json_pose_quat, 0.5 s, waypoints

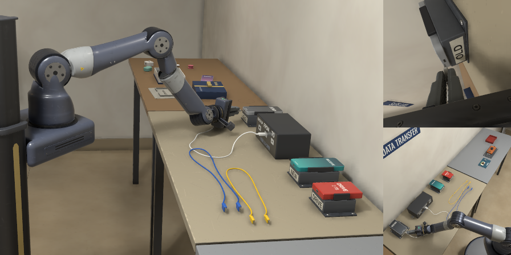R 753 -314 56, 98 -14 -10, -9 11 -99, 6. Base. Camera -1223 -1277 696, 82 48 -31, 52 -85 5
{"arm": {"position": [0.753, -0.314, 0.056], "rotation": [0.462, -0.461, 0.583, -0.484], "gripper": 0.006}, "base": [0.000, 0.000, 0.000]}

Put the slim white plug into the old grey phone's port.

{"arm": {"position": [0.753, -0.318, 0.054], "rotation": [0.461, -0.463, 0.582, -0.485], "gripper": 0.000}, "base": [0.000, 0.001, 0.000]}
